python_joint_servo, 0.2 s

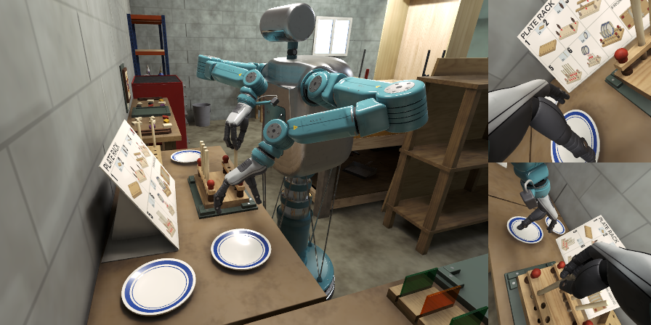R joints 107 -9 -93 110 57 -83 91, 344 161 202, 3 0 -100, 85 52 3, 3, tips 15 38 124, 24 55 125, 6 57 125. L joints 34 95 -48 134 44 -48 61, 401 369 106, 0 0 -100, -100 0 0, 96, tips 15 12 123, 21 -106 124, 4 -106 125. Torso joints 285. Base. Camera 605 1008 516, -30 -87 -39, -95 32 1
right.servo_j([1.861, -0.161, -1.626, 1.913, 1.002, -1.457, 1.597])
right.gripper.move(0.003)
right.move_thumb(0.015, 0.038, 0.124)
right.move_index(0.024, 0.055, 0.125)
right.move_middle(0.006, 0.057, 0.125)
left.servo_j([0.599, 1.654, -0.836, 2.340, 0.768, -0.839, 1.063])
left.gripper.move(0.096)
left.move_thumb(0.015, 0.012, 0.123)
left.move_index(0.021, -0.106, 0.124)
left.move_middle(0.004, -0.106, 0.125)
torso.move(0.285)
base.move(0.000, 0.000, 0.000)

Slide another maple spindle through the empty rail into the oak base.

right.servo_j([1.818, -0.161, -1.622, 1.912, 0.969, -1.477, 1.584])
right.gripper.move(0.000)
right.move_thumb(0.015, 0.047, 0.121)
right.move_index(0.023, 0.051, 0.124)
right.move_middle(0.006, 0.051, 0.122)
left.servo_j([0.596, 1.650, -0.839, 2.337, 0.764, -0.839, 1.064])
torso.move(0.287)
